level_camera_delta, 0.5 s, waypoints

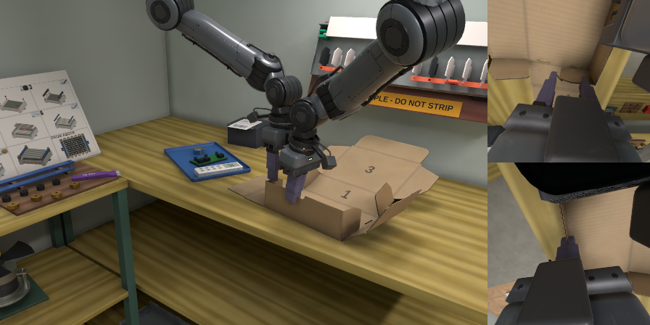R 115 450 982, -12 99 12, 73 1 68, 2. L 93 433 1084, -1 100 -2, -73 -2 -68, 46. Base. Camera 512, 0 35 94, 100 0 0

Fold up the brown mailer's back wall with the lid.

R500499499501500499498 L513466514502500498547
